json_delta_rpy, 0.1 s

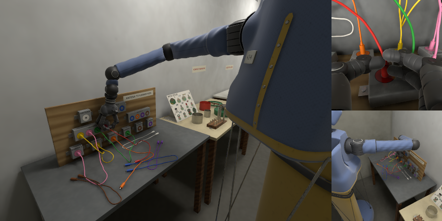R 752 -548 163, 21 5 -98, 77 61 19, 0, tips 0 -14 160, 15 2 160, -15 12 160. Base. Camera 501 461 610, -13 -94 -31, -99 13 0

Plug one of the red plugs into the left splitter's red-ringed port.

{"arm": {"position": {"x": -0.8, "y": 0.9, "z": -0.3}}}
